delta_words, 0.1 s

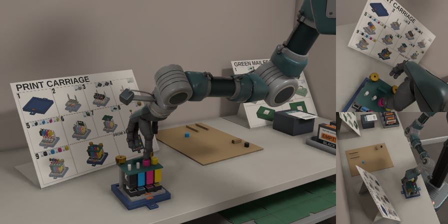R -68 329 845, -8 100 4, -49 -8 87, 58, tips 14 11 124, 24 84 125, 6 84 125, -10 40 66, -22 39 59. Base. Camera 445, 0 26 97, 100 -1 0

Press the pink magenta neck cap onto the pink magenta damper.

R right 2 down 6 away 2 tipaway 2 open 4t502496502i500500500m500500500r500500500l500500499 B500500500
